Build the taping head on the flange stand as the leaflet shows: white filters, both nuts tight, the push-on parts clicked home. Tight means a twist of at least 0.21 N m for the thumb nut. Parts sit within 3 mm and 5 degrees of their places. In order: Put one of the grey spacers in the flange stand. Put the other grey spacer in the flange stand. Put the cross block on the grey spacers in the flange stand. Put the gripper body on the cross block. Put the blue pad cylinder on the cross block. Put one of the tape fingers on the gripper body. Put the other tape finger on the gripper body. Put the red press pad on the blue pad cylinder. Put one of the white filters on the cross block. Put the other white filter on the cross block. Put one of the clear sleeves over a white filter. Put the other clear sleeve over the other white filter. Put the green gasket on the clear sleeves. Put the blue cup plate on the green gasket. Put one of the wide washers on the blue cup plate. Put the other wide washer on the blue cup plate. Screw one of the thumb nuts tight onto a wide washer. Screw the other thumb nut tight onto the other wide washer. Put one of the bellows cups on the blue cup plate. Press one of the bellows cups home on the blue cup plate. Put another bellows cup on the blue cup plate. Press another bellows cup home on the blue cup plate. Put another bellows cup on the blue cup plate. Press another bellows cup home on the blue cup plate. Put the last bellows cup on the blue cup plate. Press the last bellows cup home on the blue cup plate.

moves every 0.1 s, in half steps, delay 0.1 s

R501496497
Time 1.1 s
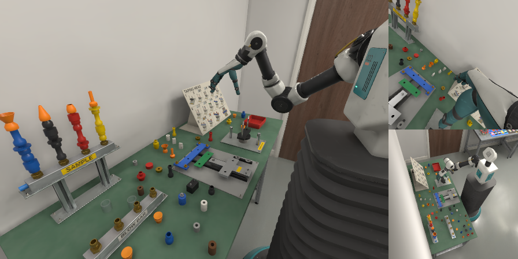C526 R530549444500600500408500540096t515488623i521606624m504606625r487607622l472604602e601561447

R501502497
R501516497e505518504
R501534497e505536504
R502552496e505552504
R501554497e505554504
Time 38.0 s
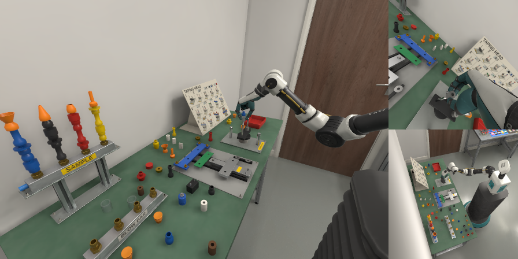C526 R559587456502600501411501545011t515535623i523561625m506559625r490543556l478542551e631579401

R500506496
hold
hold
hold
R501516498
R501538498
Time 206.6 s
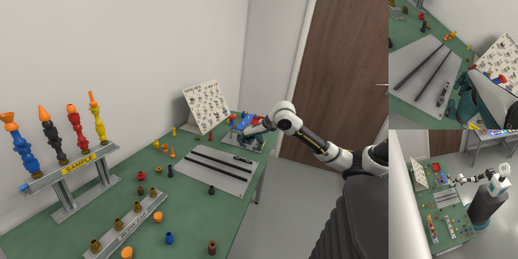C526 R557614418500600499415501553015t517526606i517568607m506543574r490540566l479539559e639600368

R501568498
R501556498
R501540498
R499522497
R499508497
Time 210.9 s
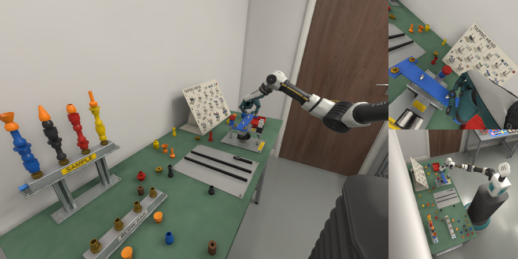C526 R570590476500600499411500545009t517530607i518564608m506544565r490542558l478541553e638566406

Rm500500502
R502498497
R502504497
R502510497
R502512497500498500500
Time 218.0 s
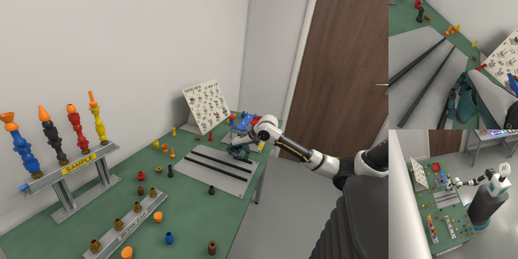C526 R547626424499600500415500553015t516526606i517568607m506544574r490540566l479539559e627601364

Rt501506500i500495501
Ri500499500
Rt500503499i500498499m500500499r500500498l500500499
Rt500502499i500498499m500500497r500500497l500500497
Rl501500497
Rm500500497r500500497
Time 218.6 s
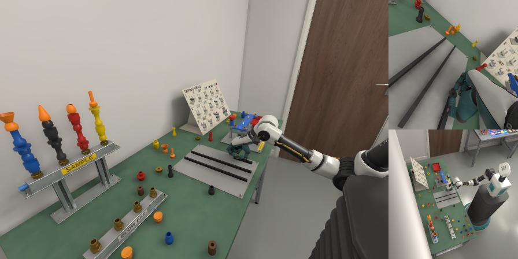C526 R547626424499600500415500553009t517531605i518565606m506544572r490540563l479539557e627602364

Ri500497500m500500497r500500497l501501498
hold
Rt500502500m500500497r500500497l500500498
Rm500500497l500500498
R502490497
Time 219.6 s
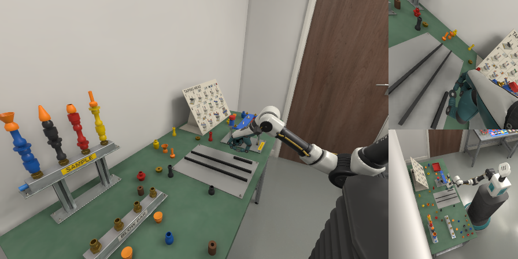C526 R547611424500600500415500553009t518531606i518565607m506544565r490541558l479541553e625599370

R503386506t500502499m500500502
R510392527500498500500t500503499i501497499m500500502
R519422555498496499500m500500501
R529458582498492499500t500502499
R536486597500492500500l501499501
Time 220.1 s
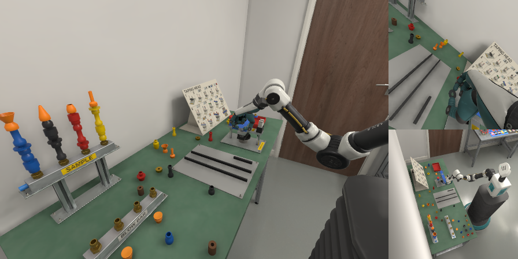C526 R551590434500600499413501550009t518531606i518564608m506544567r490542559l478541554e626587388

R537494600501492503500m500500501r500500501
R533496591501494503500i500498499
R528496579500494500500
R519496555500496500500t500504499i500497499m500500499r500500499
R510496527l500501499
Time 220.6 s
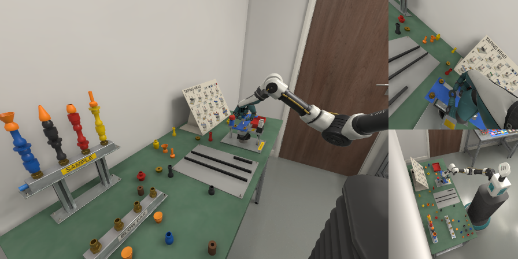C526 R558590456500600498411501545009t518530606i518564608m506544568r490541560l479540555e635575400

Rt500504498i500496498m500500498r500501498
R502496497502500501500t500503499i500497499
Rt500502499m500499500r499500500
Rm500500501r500499501l500499501
R499498497
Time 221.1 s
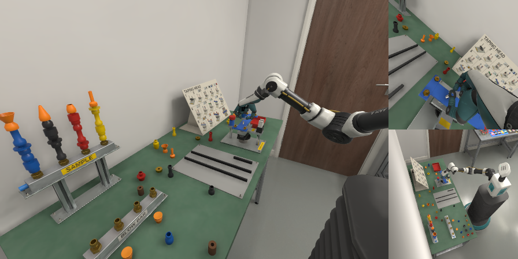C526 R559590457499600499411500545009t517530607i518564608m506544567r490542559l478541554e636575400

R500504496m500500501
R499510495
R500512496
R500510496
hold
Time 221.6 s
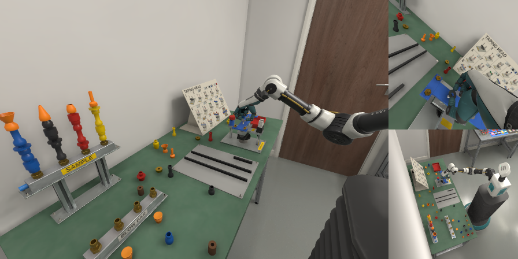C526 R559592456499600499411500545009t517530607i518564608m506544568r490541560l478540554e636576399

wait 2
R499496497
R498496499
R500498500
hold
R502500497
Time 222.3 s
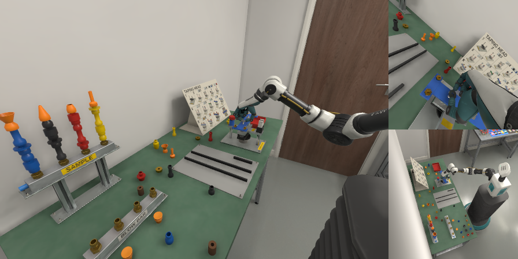C526 R558593457499600499411500545009t517530607i518564608m506544568r490541560l478540554e636576399

R500500496
R499500497
R499498497
hold
hold
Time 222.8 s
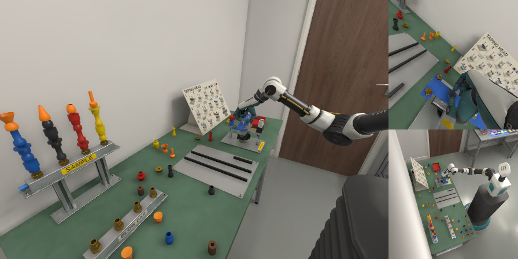C526 R558593457499600499411500545009t517530607i518564608m506544568r490541560l478540554e636576399

R499502497
R499508497
R499512497
R499512497
hold
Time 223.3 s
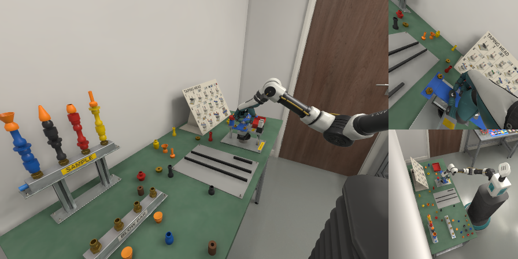C526 R558596457499600499411500545009t517530607i518564608m506544568r490541560l478540554e636577398

hold
hold
Rt500502499i500499499
R502496497t500501500i500499500
Rt500498500i500502500
R501490498t500495500i500504500
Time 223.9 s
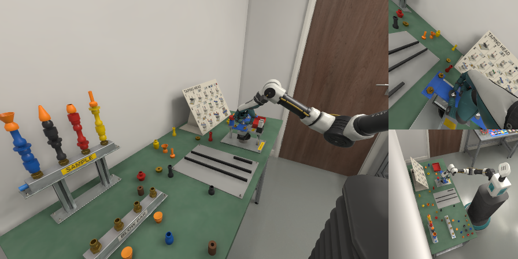C526 R559596456499600499411500545009t517530607i518564608m506544568r490541560l478540554e637577398

R499466497t500496500
R499440497m500500502r500500502l500500501
R499426497m500500504l500500502
R501434498m500500505r500500503l500500503
R501456498m500500504
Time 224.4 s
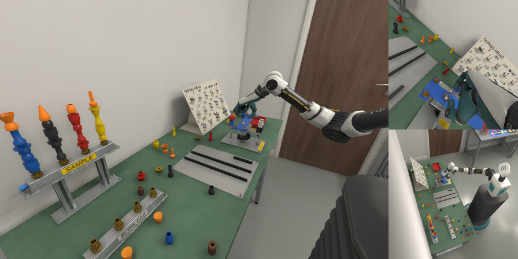C526 R558584457499600499411500545015t517526607i518568608m506543571r490541562l478540556e635573401

R499480497r500500502
Rr500500502l501500501
Rm500500501r500500502l501500501
hold
Rt500499501i499502502m500500501
Rt501494509i499509511m499501512
Rt500481516i501523517m498513534
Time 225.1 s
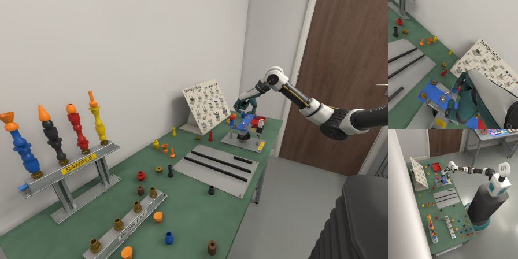C526 R558582457499600499411500545016t517525607i517569609m506543575r490541565l479540559e634572402

Rt499470515i503531513m499544547r500499501l500499501
Rt498470507i505524505m501557536
Rt499482501i506511501m502548516
Rt499492499i504505499m501525502
Rt499497499
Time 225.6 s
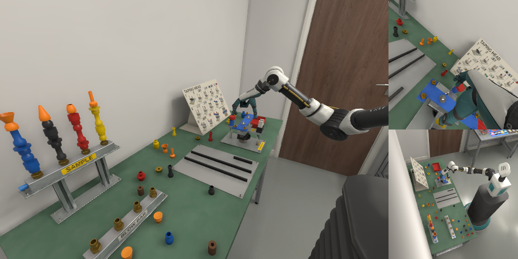C526 R558582457499600499411500545096t516490624i523604625m506601626r490540566l479539559e634572402

hold
R488496489500504500500t499514501i501492500m500489500
R460496470500512500500t499516501i501491500
R429496452500518500500t500515501i500491500m500489500
R408498440501524498500t500512500i500491499m500489500
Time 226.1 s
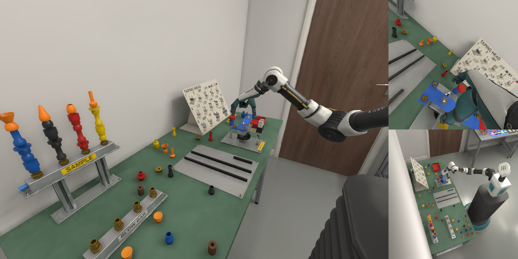C526 R554582453499600499413500549078t515502624i524593626m506596626r490540566l479539559e624577398

R402508434501526498500t500513500i500490500m500488500
R404528435501526498500t500506500i500490500m500488500
R414548441501524498500t500504500i500490500m500489500
R421566445501524498500t500503500i500496500m500495500
R426570448502522501500i500496500m500496500
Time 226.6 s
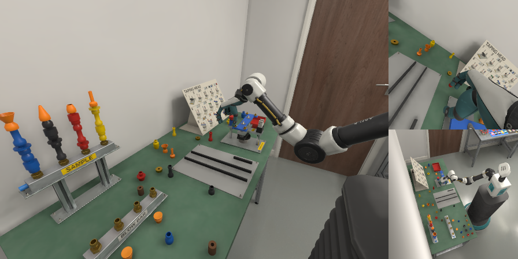C526 R530590439500600499426501567050t515514624i524579626m506578626r490540566l479539559e595586376

R429572452502520501500t500499500i500499500m500499500
R434566455503518499500t500503499i500496499m500496499r500500499l500500499
R442558460501516498500t500502500i500499500m501500500r499500500l501500500
R458542469500512500500t500504500i500498500m500498500r500500499
R480520484t500500501i500501500m500501500r500500501l500500501
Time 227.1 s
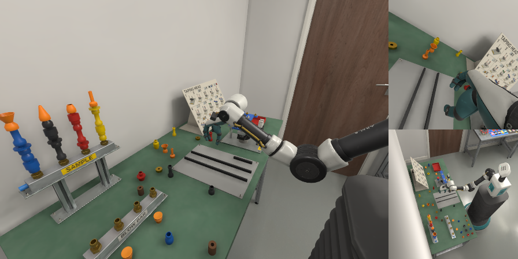C526 R514607428500600499437501578043t515517624i524576625m506576625r490540566l479539559e585587360

hold
Rt500499500
hold
hold
B505501507
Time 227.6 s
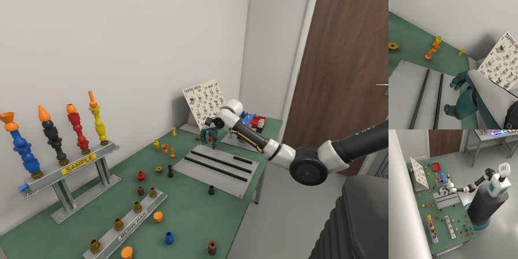C526 R513608427500600499439501579044t515517625i524576625m506576625r490540567l478539560e584587359

B514503521
B525505536
B533506547
B538508554
B539509556
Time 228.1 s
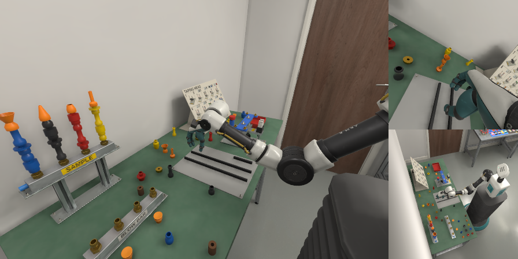C526 R488608419500600499430500571044t515517625i524576625m506576625r490540567l478539560e563587359

B536508552
B529506542
B520504529
B509502514
hold
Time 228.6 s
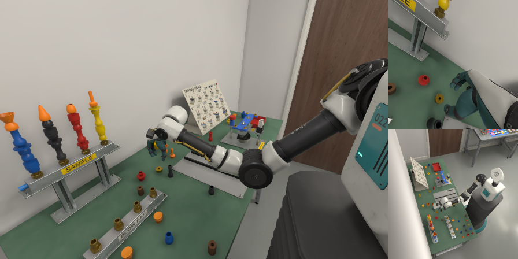C526 R454609403500600499420501560044t515517625i524576625m506576625r490540567l478539560e542587356

hold
hold
hold
hold
hold
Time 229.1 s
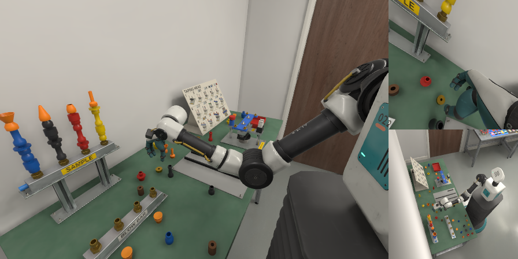C526 R455608403500600499420501560044t515517625i524576625m506576625r490540567l478539560e542587357

hold
hold
hold
hold
R501524499
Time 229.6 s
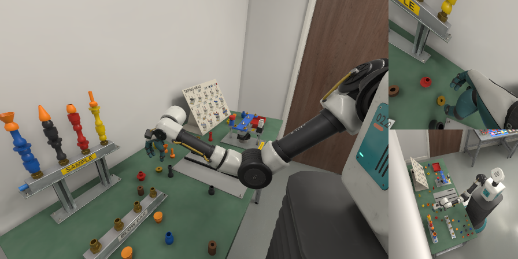C526 R455608403500600499420501560044t515517625i524576625m506576625r490540567l478539560e542587357

R503550497
R506564497
R504554499
R503546497
R503536497
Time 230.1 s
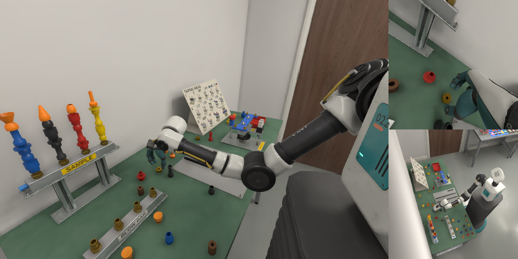C526 R455621403500600499420501560044t515517625i524576625m506576625r490540567l478539560e546590356

R500518497
R501504499
hold
hold
hold
Rt500512500i500488500m500488500
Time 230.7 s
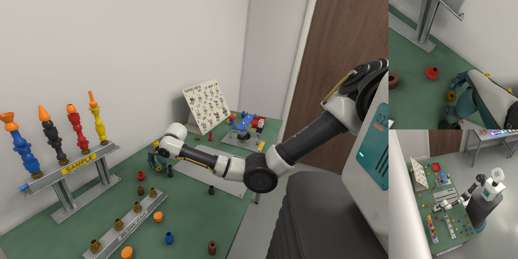C526 R456625403500600499420501560044t515517625i524576625m506576625r490540567l478539560e546590356

Rt500513500
Rt500508500i500492500m500492500
Rt500506498m500498499r500500499l501500499
Rt501511497i499496499m500496498r500500497l501500497
Rt501517495i499493498m500493497
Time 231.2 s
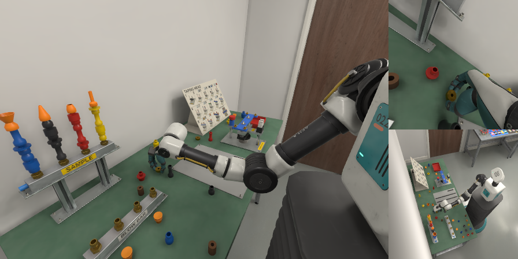C526 R456625403500600499420501560023t515528624i524567625m506567625r490540565l479539559e546590356

R503478500t501515496m500492497r500500497l501500497
R508446503500498500500t501515496i499491498m500491497r500500497l501500497
R524422519500496500500r500500497
R548420540500492500500r500500497l500500498
R569430558500488500500i499493498r500500497l500500498
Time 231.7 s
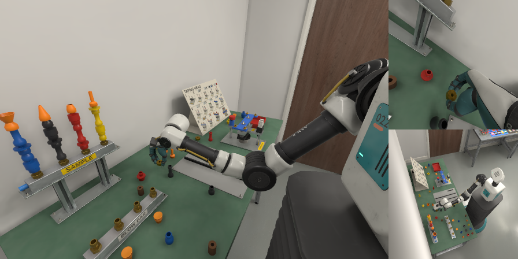C526 R460613407500600499418501558022t515529624i524565625m507566625r490540561l479539555e547590360

R579436566500486500500
R579440566499486499500r500501497l500501498
R579440566499486499500
R577440564499486499500
R579438566500486500500
